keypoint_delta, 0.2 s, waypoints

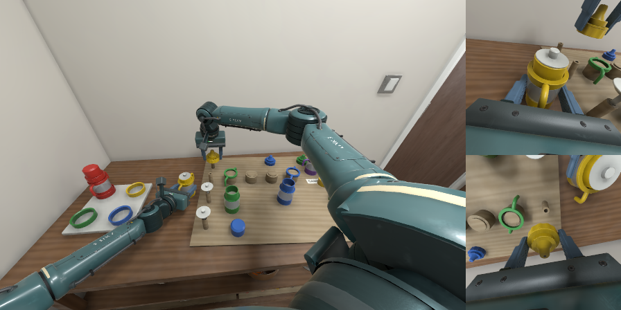R -87 377 549, -2 98 20, -100 0 -8, 57. L -192 470 464, 23 30 92, 97 1 -25, 57. Base. Head -35 34. Camera 1335, 0 56 83, 100 0 0

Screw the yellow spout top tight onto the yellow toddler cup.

R459490467486501503507500492 L500500500491500502509500497 E500500
